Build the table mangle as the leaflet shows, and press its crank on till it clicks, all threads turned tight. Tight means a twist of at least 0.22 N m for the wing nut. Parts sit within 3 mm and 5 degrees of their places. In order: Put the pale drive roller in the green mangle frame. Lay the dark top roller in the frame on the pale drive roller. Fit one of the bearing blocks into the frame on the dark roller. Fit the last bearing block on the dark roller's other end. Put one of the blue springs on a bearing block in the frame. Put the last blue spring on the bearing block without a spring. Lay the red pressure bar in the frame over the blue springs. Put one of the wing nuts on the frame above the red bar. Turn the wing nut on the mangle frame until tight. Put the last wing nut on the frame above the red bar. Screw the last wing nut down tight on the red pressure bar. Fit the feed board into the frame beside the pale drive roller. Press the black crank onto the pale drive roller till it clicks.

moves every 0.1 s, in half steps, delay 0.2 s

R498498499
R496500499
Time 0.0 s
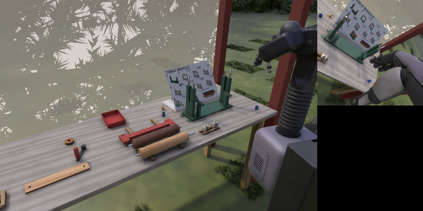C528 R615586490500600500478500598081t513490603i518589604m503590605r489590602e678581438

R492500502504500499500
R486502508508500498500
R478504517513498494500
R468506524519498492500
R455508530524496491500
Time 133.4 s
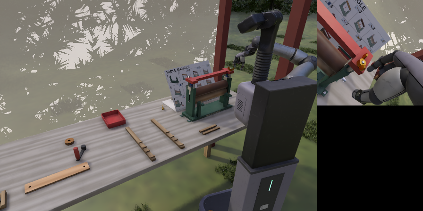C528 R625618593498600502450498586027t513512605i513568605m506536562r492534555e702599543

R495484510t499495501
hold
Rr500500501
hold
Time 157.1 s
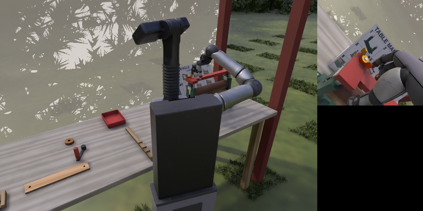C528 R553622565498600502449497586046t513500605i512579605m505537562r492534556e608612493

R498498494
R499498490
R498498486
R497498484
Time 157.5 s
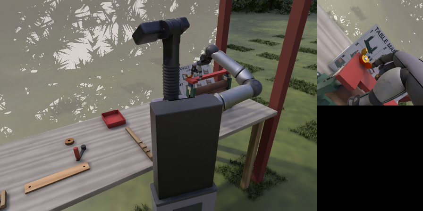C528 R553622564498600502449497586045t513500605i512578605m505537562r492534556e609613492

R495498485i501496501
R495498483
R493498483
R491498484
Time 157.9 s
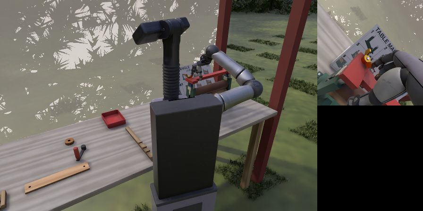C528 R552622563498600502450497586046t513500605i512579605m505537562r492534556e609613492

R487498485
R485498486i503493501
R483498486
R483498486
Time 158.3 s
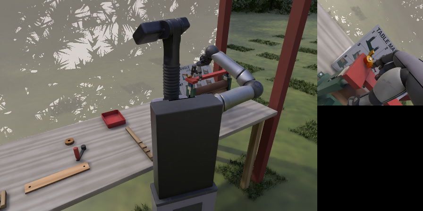C528 R552623561498600502450497587046t513500605i510580605m505537562r492534556e609614491

R481498487i505493501
R478498488
R476498489i507493502
R474498489
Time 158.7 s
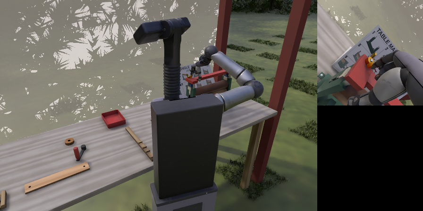C528 R551623560498600502451497587045t513500605i510579605m505537562r492534556e609613491

R494496495500500500500
Ri508495501
Ri508496501
hold
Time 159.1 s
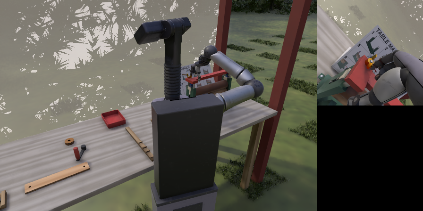C528 R550622561497600502453497588044t513500605i511577606m505537562r492534556e609613492

Ri507497501
Ri506498501
R491498492t500496500i506503501
R496498495499492498500t500490498i507510499
R499496498499488498500i507511498
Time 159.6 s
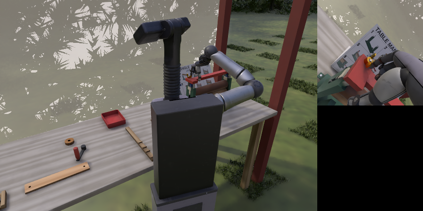C528 R551622561497600502453497588044t513500605i514577606m505537562r492534556e609613492

R500486508499488498500t500494499i506511497
R499472517i505510497
R491460519500498500500i505509497
R486460515500504500500i497501499
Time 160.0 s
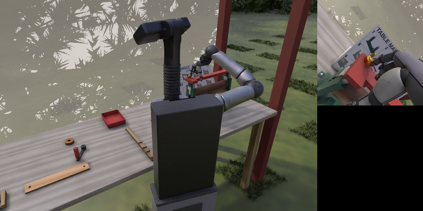C528 R552622561498600501450498586058t513490603i516585605m505537562r492534556e609613492

R469474514500512500500i494498501
R446492514500520500500i494497501
R415518517500536500500i496498501
R394540517500550500500
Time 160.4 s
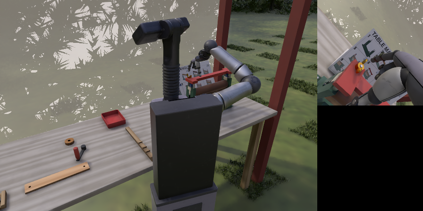C528 R548616564498600501452498588062t513490603i515591603m505537562r492534556e605606497

R386560516499558502500
R388570509499558502500
R407568503501548502500e438470556
R430556498501534502500
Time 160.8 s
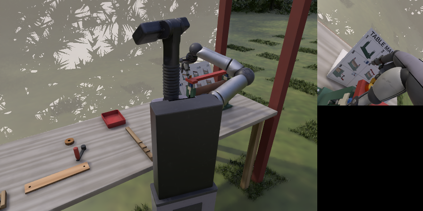C528 R533621567499600501475499597061t513490603i513589604m505537562r492534556e599600503

R461534495501518502500
R482514495
hold
hold
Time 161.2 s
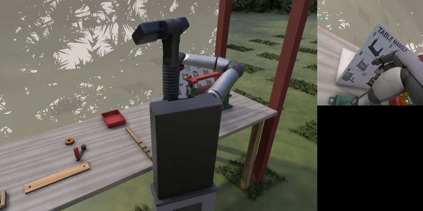C528 R520632568498600501498499600061t513490603i513589604m505537562r492534556e590596511

hold
hold
B500500504
B499500511
B498501519
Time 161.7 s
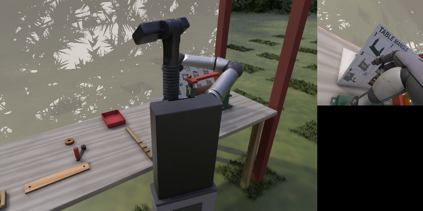C528 R519632567498600501499499600061t513490603i513589604m505537562r492534556e590596512

B497501527
R498498499 B496502534
B495502542
B495502549
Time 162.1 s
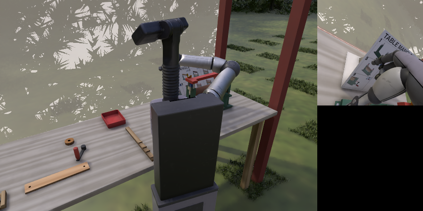C528 R512632567498600501494499600061t513490603i513589604m505537562r492534556e586596515

B494502555
B493502560
B493502566
B493503571
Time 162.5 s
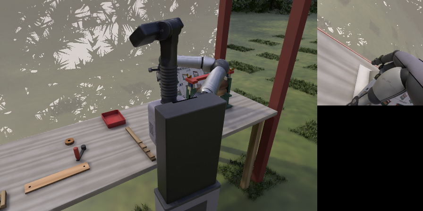C528 R494632563498600501480499598061t513490603i513589604m505537562r492534556e573596522

B492503575
B491503578
B491503581
B491503582
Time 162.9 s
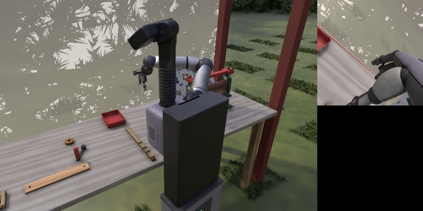C528 R467632553498600500460499591061t513490603i513589604m505537562r492534556e554596530

B491503583
B491503584
B491503583
B491503582
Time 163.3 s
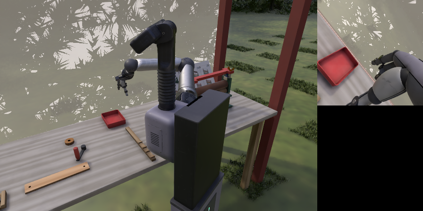C528 R437632532498600499436499577061t513490603i513589604m505537562r492534556e523596533

B491503580
B492503577
B492503573
B492503569
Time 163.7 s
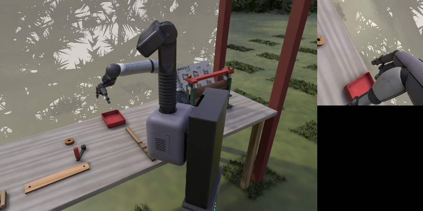C528 R418632510498600499421499561061t513490603i513589604m505537562r492534556e505596530

B493503564
B494502558
B494502552
B495502546
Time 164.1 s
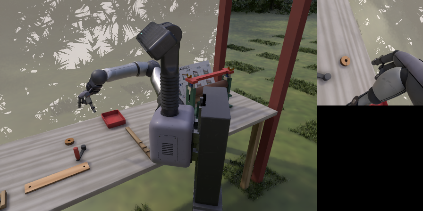C528 R404632485498600499410499543061t513490603i513589604m505537562r492534556e485596523

B496502539
B497501532
B497501524
B498500516
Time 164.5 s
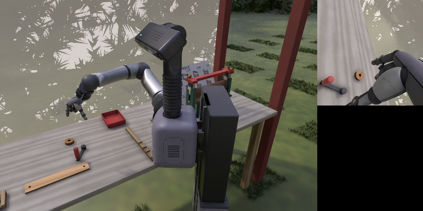C528 R398632467498600498405499530061t513490603i513589604m505537562r492534556e473596516

B499500508
hold
hold
hold
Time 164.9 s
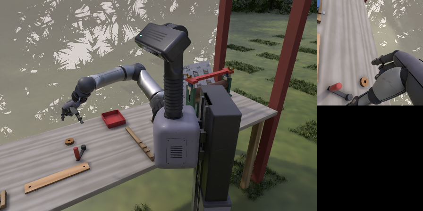C528 R397632460498600498403499525061t513490603i513589604m505537562r492534556e469596514

R492516481500506500500
R483536463500516500500
R471564438499532498500
R462584422499548498500
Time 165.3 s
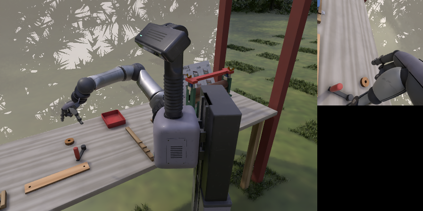C528 R396634459498600498404499527061t513490603i513589604m505537562r492534556e468595513

R456594411498560499500e398500389
R456598409498566499500e397516374
R455598407498566501500e403536364
R458596410500562500500
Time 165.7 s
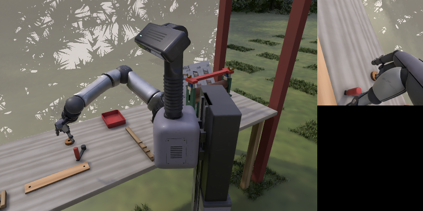C528 R389648446499600498415501553061t513490603i513589604m505537562r492534556e454593499

R464584421500548500500
R473564439500534500500
R485536465
R495514485
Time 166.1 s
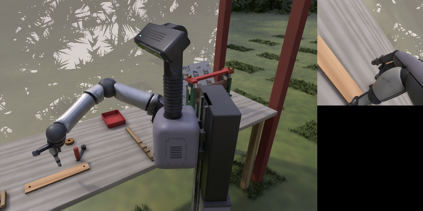C528 R382665431499600498439501579061t513490603i513589604m505537562r492534556e439600476

R501502496
hold
hold
Rm500500501
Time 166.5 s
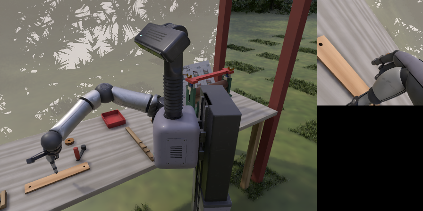C528 R380668428499600498443501582061t513490603i513589604m505537562r492534556e437603469

Ri502500500m500500510r500499504
Ri503500500m499512529r499501521
Ri504500501m498531539r498523542
Ri503500500m499548530r498546542
Rm500537514r499554523
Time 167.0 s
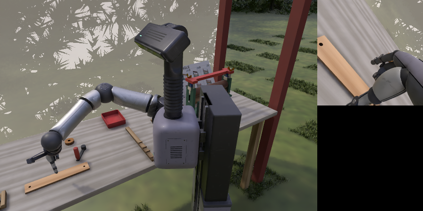C528 R380668428499600498443501582063t513490603i515589604m504541583r491532570e437603469

Rm500522501r500532505
Rm500511499r500517498
hold
Rt498501500i501502499m500502500r500503499
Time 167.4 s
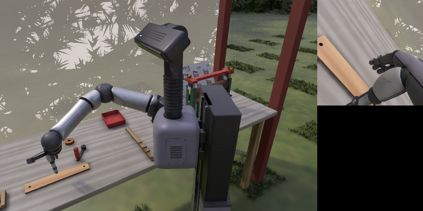C528 R380668428499600498443501582081t513490603i517585605m503585605r490584603e437603469

Rt498505501m500501500
Rt498506501
Rt499507501i500502499
Rt500507501
Rt501507500
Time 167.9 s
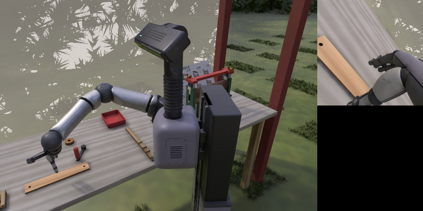C528 R380668428499600498443501582078t511496604i518584606m503589605r490589602e437603469

Rt501507500i500502499
Rt501507500
Rt501508500
Ri500502500
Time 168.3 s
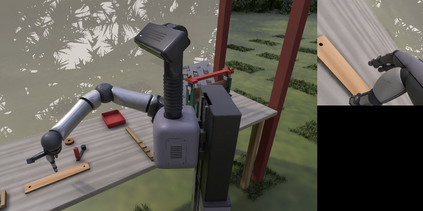C528 R380668428499600498443501582069t512504605i517582606m503589605r490589602e437603469

hold
Ri500503499
Ri500505499
Ri500505498
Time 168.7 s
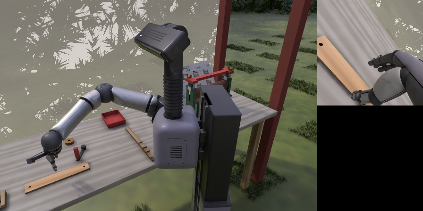C528 R380668428499600498443501582063t513510605i517583606m503589605r490589602e437603469

R499508502i500506498
R494526508
R489544514498502501500
R486556517e493534504
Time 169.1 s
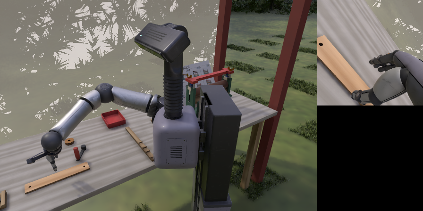C528 R380669428499600498443501582066t513511605i517588605m503589605r490589602e437603469

R487560519e493538504
R488564516e494538502
R491564511e495536497
R495564506e493538492
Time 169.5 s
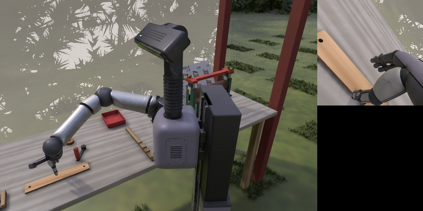C528 R378679431499600497444502582067t513511605i518591603m503589605r490589602e436608470

R499558502
R500546500
R502530499
R502516499
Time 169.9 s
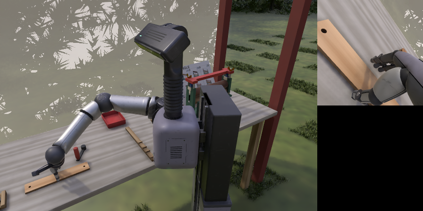C528 R377690433499600497444502583067t513511605i518591603m503589605r490589602e435615469

hold
hold
hold
Rt499513500i501499500m500494500r499493501
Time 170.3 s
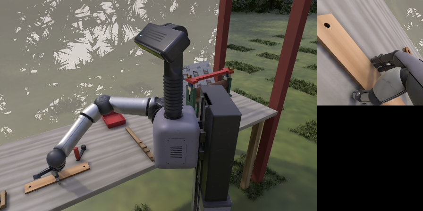C528 R377693433499600497444502582067t513511605i518591603m503589605r490589602e434617468

Rt499517498i501493502m500500501r499490502
Rt500519498i500492503m500491501r499490502
Rt502518496i500490502m500490500r500490501
Rt502520494i500490502m500490500
Rt501522492m500494500
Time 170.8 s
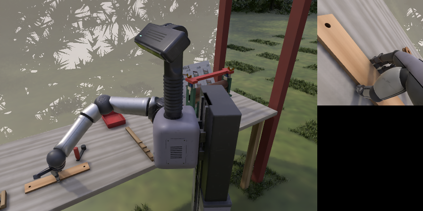C528 R377693432499600497443502582052t512522604i518587605m503587606r488583603e434617468

Rt499523492i500493502
Rt498523492m500495501
Rt497523492i500492502
Rt497522492
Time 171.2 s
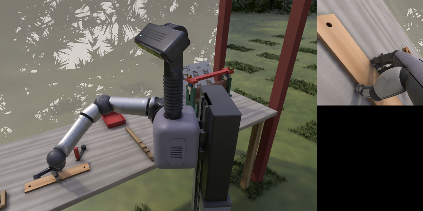C528 R377693432499600497443502582049t513522605i518585605m503583605r488581603e434617468

hold
hold
hold
hold
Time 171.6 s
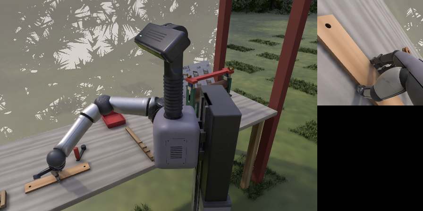C528 R377693432499600497444502583049t510523604i518585605m503584606r488582603e434617468

hold
R500500500
hold
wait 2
R502486499
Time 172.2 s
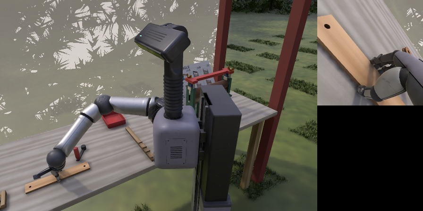C528 R376693433499600497444502583049t509523604i518585605m503584606r488583603e434617468

R506472500500498500500
R520460504499492502500
R539458513499482504500
R566454526500468506500e527454584
R586450537498456507500
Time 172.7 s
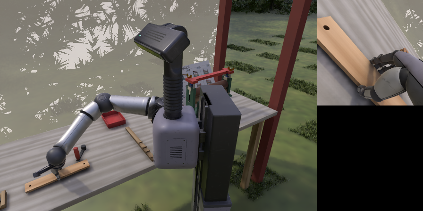C528 R377690433498600497442502582049t509523604i518585605m503584606r488583603e435614470

R595442545497446509500
R594434547497442511500
R588426549499440511500
R581420547501444510500
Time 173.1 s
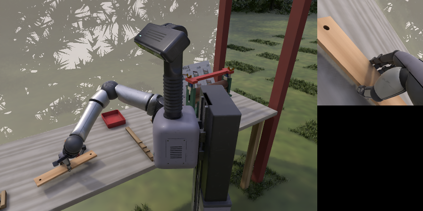C528 R390681439495600495425499566049t509523604i518585605m503584606r488583603e442605487

R564426539500456508500e596492596
R547440530500470506500e580500572
R524464518e548504540
R510482505
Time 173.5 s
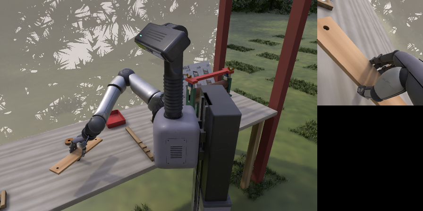C528 R404668447490599491407494537049t509523604i518585605m503584606r488583603e459599507

R502494499502498499500
hold
hold
hold
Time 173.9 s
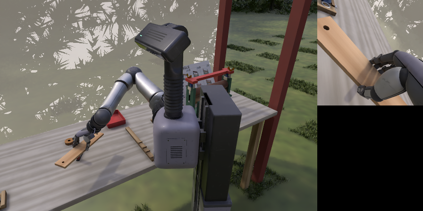C528 R407663450489599491405492531049t509523604i518585605m503584606r488583603e465599512

R501500498 B500500497
B500500491
B500500483
B500500476
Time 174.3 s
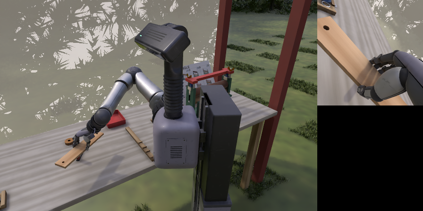C528 R407664450489599491405492531049t509523604i518585605m503584606r488583603e465599512

B500500470
B500500463
B500500457
B500500451
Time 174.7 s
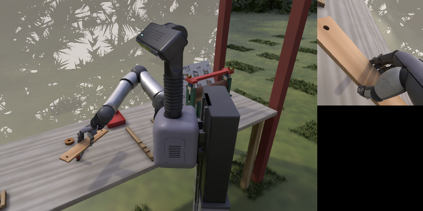C528 R410664459489599492408492538049t509523604i518585605m503584606r488583603e471599516

B500501445
B499501440
B499500435
B500500431
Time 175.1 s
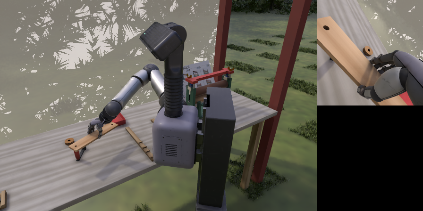C528 R417664476488599494415493552049t509523604i518585605m503584606r488583603e486599522

B500500427
B500501424
B500501421
B500501419
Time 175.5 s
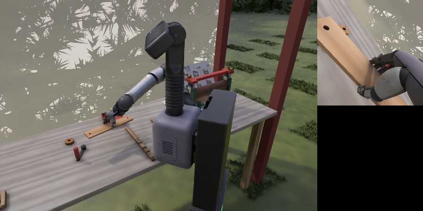C528 R432664496487599497428493569049t509523604i518585605m503584606r488583603e508599527

B500500417
B500500415
B500500415
B499500415
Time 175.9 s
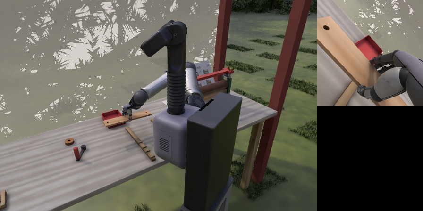C528 R454664516486599500447492584049t509523604i518585605m503584606r488583603e535599527

B499501416
B500501417
B500501419
B500500421
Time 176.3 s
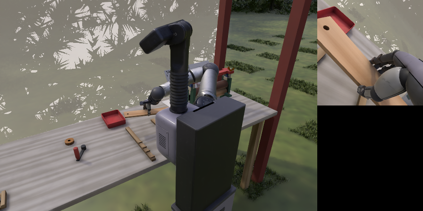C528 R481664529487599504470492595049t509523604i518585605m503584606r488583603e562599520

B500500424
B500500427
B500500431
B500500436
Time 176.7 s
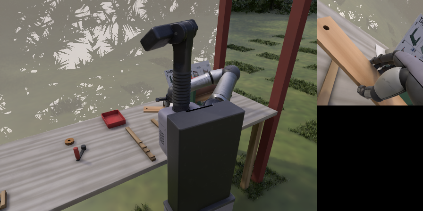C528 R508664536488599507493493599049t509523604i518585605m503584606r488583603e585599507

B500501441
B499501446
B500500451
B500500457
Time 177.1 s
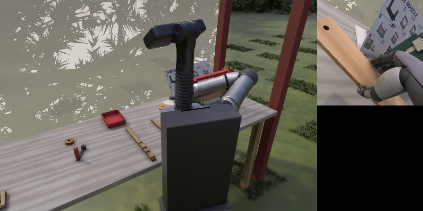C528 R530664536489599509512493599049t509523604i518585605m503584606r488583603e601599493

B500500464
B500500471
B500500477
B500500483
